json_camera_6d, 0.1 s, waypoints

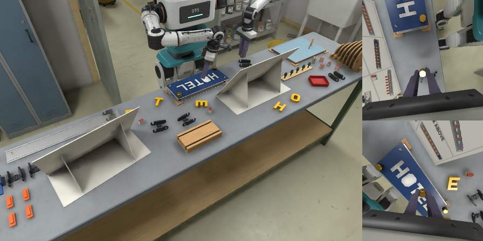R 128 -261 1417, -20 65 73, -20 70 -68, 24. L 386 -420 1571, 1 70 72, -48 -63 61, 24. Base. Camera 940, -1 -70 -71
{"right": {"position": [0.128, -0.261, 1.417], "rotation": [0.959, 0.283, 0.006, -0.203, 0.701, -0.683], "gripper": 0.024}, "left": {"position": [0.386, -0.420, 1.571], "rotation": [-0.880, 0.345, -0.327, -0.475, -0.630, 0.615], "gripper": 0.024}, "base": [0.000, 0.000, 0.000]}

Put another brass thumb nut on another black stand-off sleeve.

{"right": {"position": [0.129, -0.262, 1.418], "rotation": [0.957, 0.288, 0.005, -0.207, 0.700, -0.684], "gripper": 0.013}, "left": {"position": [0.387, -0.421, 1.571], "rotation": [-0.880, 0.340, -0.331, -0.474, -0.629, 0.616], "gripper": 0.013}, "base": [0.001, 0.000, -0.118]}
